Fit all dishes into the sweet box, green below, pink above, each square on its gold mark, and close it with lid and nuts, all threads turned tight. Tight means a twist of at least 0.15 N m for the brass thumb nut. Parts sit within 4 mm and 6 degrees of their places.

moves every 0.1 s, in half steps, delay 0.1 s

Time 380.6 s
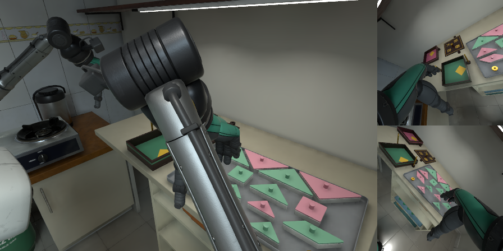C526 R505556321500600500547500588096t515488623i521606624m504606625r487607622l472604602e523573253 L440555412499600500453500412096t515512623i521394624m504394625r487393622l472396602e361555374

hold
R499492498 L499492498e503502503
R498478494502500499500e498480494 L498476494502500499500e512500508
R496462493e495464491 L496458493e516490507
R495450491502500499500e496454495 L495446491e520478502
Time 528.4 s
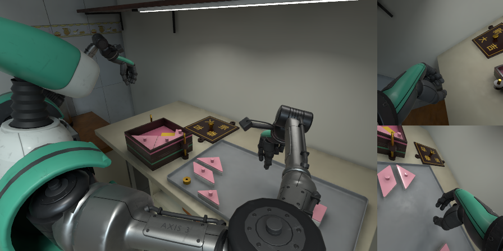C526 R561603388499600500514500599023t515528624i524566625m506566625r490540566l478539559e525560290 L427570511500600500441500419018t515470624i521437625m504437625r488436621l472435609e354575462

R598538413499540498500
R588534421499536498500
R574528432499530498500
R551518452499520498500
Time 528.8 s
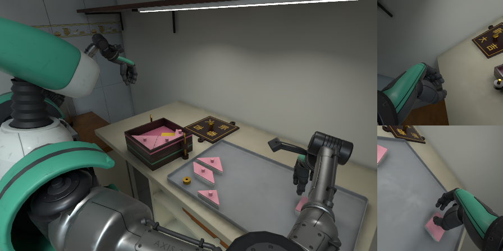C526 R580610370499600500541500591023t515528624i524566625m506566625r490540566l478539559e522563281 L427570511500600500441500419018t515470624i521437625m504437625r488436621l472435609e354575462

R530512471500512500500
R515504487
hold
R500500500499500498500
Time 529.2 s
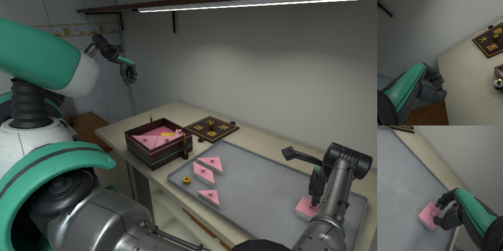C526 R586613364499600500548500588023t515528624i524566625m506566625r490540566l478539559e521564280 L427570511500600500441500419018t515470624i521437625m504437625r488436621l472435609e354575462

R498500501
hold
hold
R500506500
R498512501502500499500
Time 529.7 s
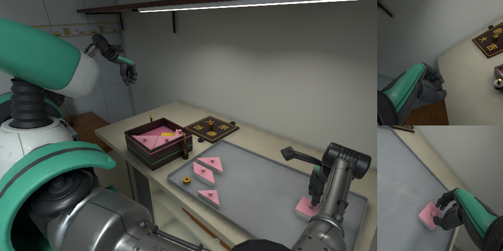C526 R586613364500600500548501588023t515528624i524566625m506566625r490540566l478539559e521564280 L427570511500600500441500419018t515470624i521437625m504437625r488436621l472435609e354575462

R497524499
R499532498t500503500i500497500m500498500
R500528500t500505500i500495500m500496500e500498500
R500518500t500505500
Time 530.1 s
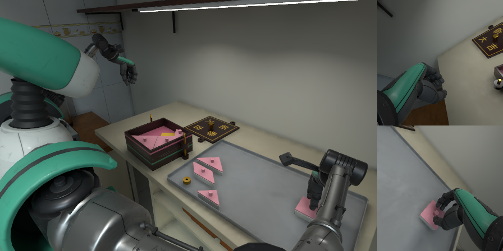C526 R586617364500600500548500588022t515528625i524565625m506565625r490540566l478539559e521565279 L427570511500600500441500419018t515470624i521437625m504437625r488436621l472435609e354575462

R500506500t500505500i500495500m500496500
Rt500505500i500495500m500496500
Rt500505500i500495500m500496500
Rt500505500i499495500m500496500
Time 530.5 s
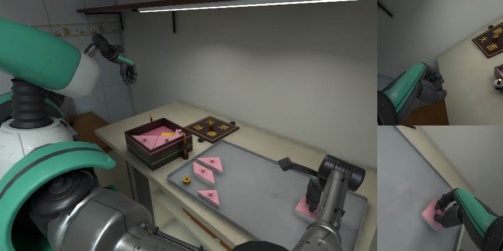C526 R586620364500600500548500588010t515534625i524559625m506560625r490540566l478539559e521565279 L427570511500600500441500419018t515470624i521437625m504437625r488436621l472435609e354575462

Rt500501500i499498500m501500500
Rt500506498i499498499m500499499r500500499
Rt501509497i499497498m500497498r500500497l501501498
Rt501507498m499497499
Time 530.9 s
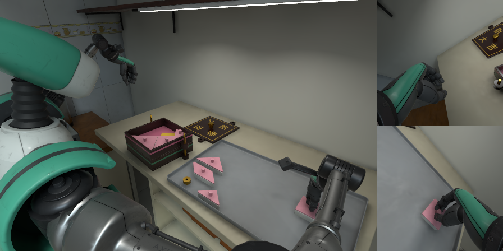C526 R586620364500600500548500588007t515536625i524557626m506559625r490540565l478539559e521565279 L427570511500600500441500419018t515470624i521437625m504437625r488436621l472435609e354575462

Rt500504498m500498499r500500497l501501497
Rr500500497
Ri500497499l500500498
R500492500i500498500r500501498l500501498
R498482501
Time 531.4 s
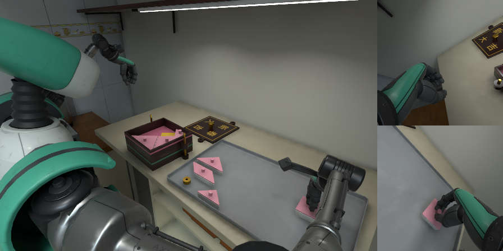C526 R586620364500600500548500588006t515536624i524557625m506559625r490540561l479540555e521565279 L427570511500600500441500419018t515470624i521437625m504437625r488436621l472435609e354575462

R489466509500498500500
R474454520500496500500
R451444540500492500500t501505499i499497499r500501499
R430442559500488500500t501506498m500497499
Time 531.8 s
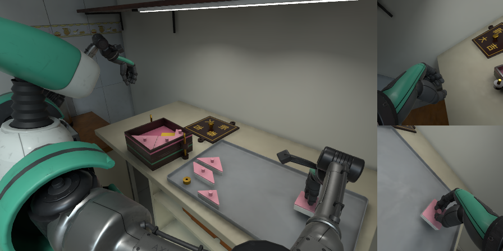C526 R584614366500600500547500588006t515536624i524557626m506559625r490541560l479541554e521564279 L427570511500600500441500419018t515470624i521437625m504437625r488436621l472435609e354575462

R408442576500484500500t501507498r500501498l500500499
R397444585498482501500e513478530
R390442589498482501500l500500499e515472542
R390442589500482500500e515472547
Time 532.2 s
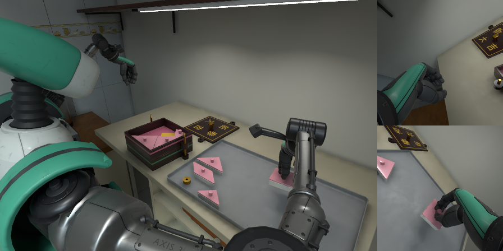C526 R566602381500600500537500593006t515537624i524557626m507559625r490542558l478541553e522561283 L427570511500600500441500419018t515470624i521437625m504437625r488436621l472435609e354575462

R388442590501480502500e515470558
R388446590501480502500e514466568
R390448589501482502500
R390454589500482500500
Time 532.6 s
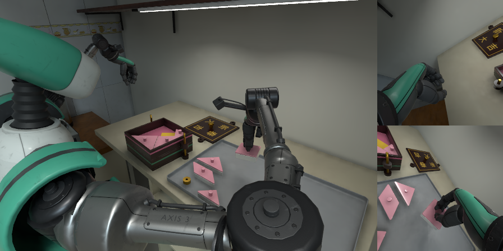C526 R541589403500600500522500597006t515537624i524557626m507559625r490542558l478541553e526553299 L427570511500600500441500419018t515470624i521437625m504437625r488436621l472435609e354575462

R390468589500480500500
R390480589501480502500e498474589
R390494589501482502500e488474595
R390496589502482499500e483476598
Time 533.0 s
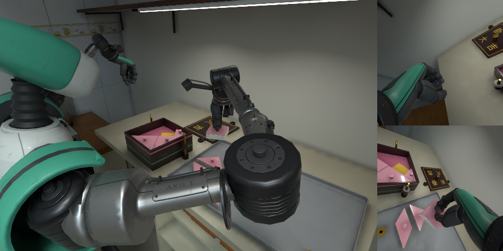C526 R518583423500600499509501600006t515537624i524557626m507559625r490542558l478541553e526547318 L427570511500600500441500419018t515470624i521437625m504437625r488436621l472435609e354574461

R390500589502482499500e476484602
R390500589503482501500e469488601
R390512589501482502500e461498604
R393524587500480500500e454504601
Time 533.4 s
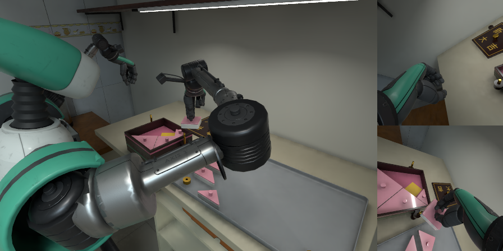C526 R498584440500600499497501600006t515537624i524557626m507559625r490542558l478541553e522544335 L427570511500600500441500419018t515470624i521437625m504437625r488436621l472435609e354575462

R403542580502482499500e452512593
R415556568503486501500
R440550548503490501500
R466534529
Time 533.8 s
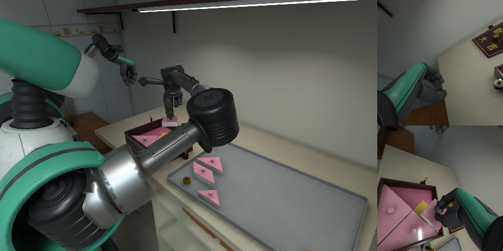C526 R478592457500600499484501599006t515537624i524557626m507559625r490542558l478541553e513547355 L427570511500600500441500419018t515470624i521437625m504437625r488436621l472435609e354575462

R486516512502498499500
hold
hold
R502498499503500501500
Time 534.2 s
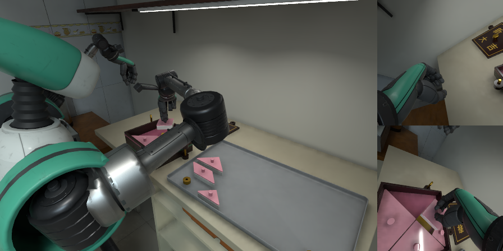C526 R473596461500600499482501598006t515537624i524557626m507559625r490542558l478541553e510549360 L427570511500600500441500419018t515470624i521437625m504437625r488436621l472435609e354575462

Rt501505499i499496499r500500499l500500499
hold
hold
hold
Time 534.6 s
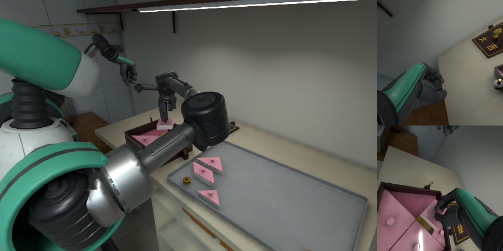C526 R473596461500600500482500598006t515537624i524556626m507559625r490542557l478541552e511550359 L427570511500600500441500419018t515470624i521437625m504437625r488436621l472435609e354575462

R501508497499502503500
R500516496500502507500
R501520497
R502520499
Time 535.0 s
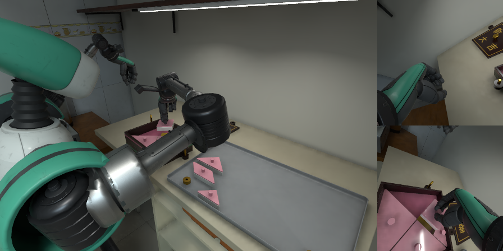C526 R473598461497600500482500598006t515536624i524556626m507558625r490542557l478541552e511551359 L427570511500600500441500419018t515470624i521437625m504437625r488436621l472435609e354575462

R500522500
R500520500
R502518496
R505520493e504500495
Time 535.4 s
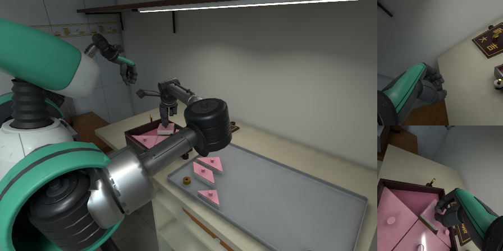C526 R473603461496600500483499598006t515536624i524556626m507558625r490542557l478541552e512553359 L427570511500600500441500419018t515470624i521437625m504437625r488436621l472435609e354575462

R507520492
R506516494
R502510496
hold
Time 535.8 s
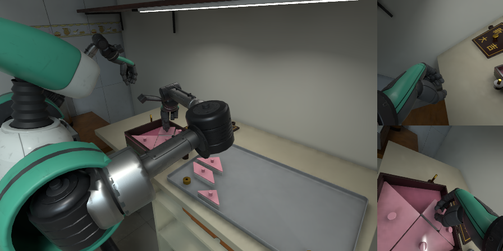C526 R474607460497600500483499598006t515536624i524556626m507558625r490542557l478541552e513554358 L427570511500600500441500419018t515470624i521437625m504437625r488436621l472435609e354575462

hold
hold
hold
R502502499502502499500
R500506500502504496500t500505499i500498499
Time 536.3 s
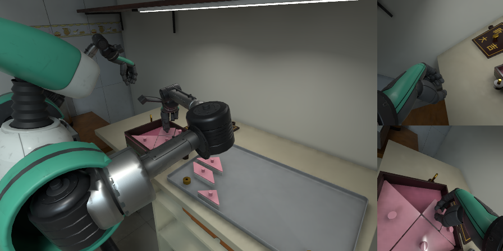C526 R474607460497600500483499598006t515536624i524556626m507558625r490542557l478541552e513554357 L427570511500600500441500419018t515470624i521437625m504437625r488436621l472435609e354575462

R499506498t500502500i500499500m500499500
Rt500499500i500501500m500501500
Rt500498500i500502500m500501500
R500502500t500497500i500502500m500502500
Rt500497500i500503500m500503500
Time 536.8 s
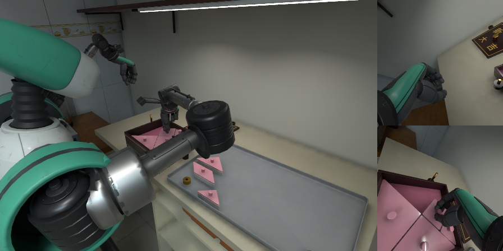C526 R474608460498600501484498599008t515536624i524558626m507560625r490542557l478541552e513554357 L427570511500600500441500419018t515470624i521437625m504437625r488436621l472435609e354575462

Rt500494500i500506500m500505500r500500501l500500501
Rt500494500i500506500m500503500r500500502
Rt500494500m500501500r500499506l501498505
Rt500495500i500503499m500499500
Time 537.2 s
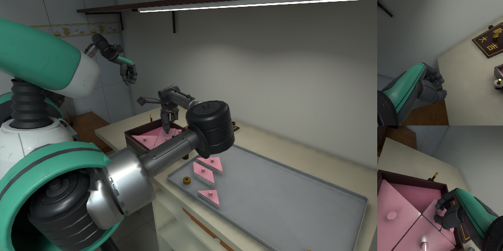C526 R474608460498600501484499599017t515532624i524563626m507564625r490542559l478541553e513554357 L427570511500600500441500419018t515470624i521437625m504437625r488436621l472435609e354575462

R500498500l500500503
R501488497t501497501i500501500r500500502l500500502
R503472494t501502500i500499500m500499500r500499503l501500502
R512446477500496500500t501508499i499496500m500497499r499500500l501500500
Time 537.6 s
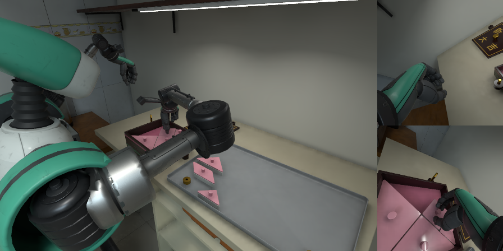C526 R475607459498600501484499599022t515527624i524565625m507563625r490541564l478539558e513554357 L427570511500600500441500419018t515470624i521437625m504437625r488436621l472435609e354575462

R523428456500490500500r500500498l501500498
R539428429500482500500t500503500i500499500m500500499r500500498l500500498e540482430
R550444404500476500500t499496500i500502500m500504500r500500501l500500501e549492409
R561466386500474500500t499493501i501504500m500505501r500500502e551504392
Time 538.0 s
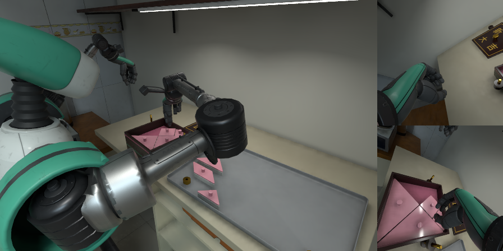C526 R480594448499600501476498597013t516534623i523562625m507561624r490540563l479539557e518550348 L427570511500600500441500419018t515470624i521437625m504437625r488436621l472435609e354575462

R564484380497472499500r500500502
R566500374497472499500m500502501r500500502l500500502
R566510374497470499500
R567526376497470499500t500499500e514534381
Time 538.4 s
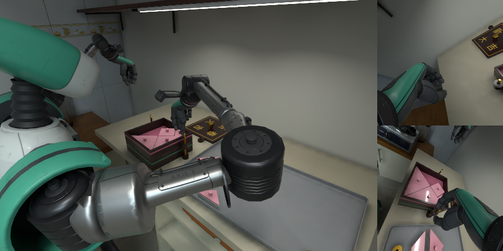C526 R493591423499600502457498590023t515528624i524566625m507566625r490540566l479539559e527553324 L427570511500600500441500419018t515470624i521437625m504437625r488436621l472435609e354575461

R565542377497470499500
R564560375498470501500
R565570377498472501500
R559570387497474499500
